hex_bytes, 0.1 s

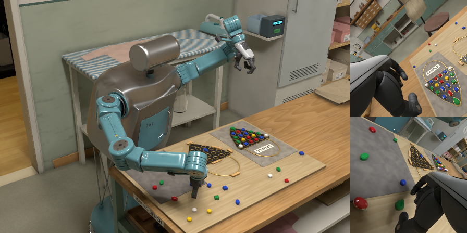R 89 990 1297, 0 100 0, 25 0 97, 29, tips 16 17 107, 16 78 107, 6 44 74. L 315 726 1816, 0 100 -1, -65 1 76, 21, tips 16 -22 107, 17 -72 108, 6 -44 74. Base. Camera 1842, 0 46 89, 100 -1 0

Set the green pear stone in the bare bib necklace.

81B80585A800800800BF880F84C7EC8007BF801800800800800800800800800800C72800800800800800800800800800800800800
